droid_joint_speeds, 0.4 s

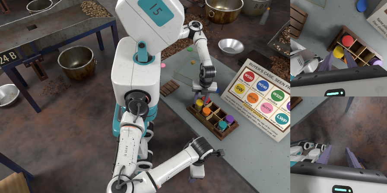R joints 75 97 -69 131 -85 93 34, 291 -400 178, 0 0 -100, 0 -100 0, 57. L joints 89 25 -100 108 -94 80 -12, 394 64 88, 0 0 -100, 100 -8 0, 45. Torso joints 403. Base. Camera 137 -712 1109, -6 62 -78, 100 6 -3

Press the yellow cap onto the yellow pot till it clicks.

[0.00, -0.01, 0.00, -0.01, 0.00, 0.00, 0.00, 0.55, -0.09, -0.03, -0.06, -0.06, -0.09, -0.07, 0.00, 0.72, 0.000, 0.000, 0.000, 0.000]
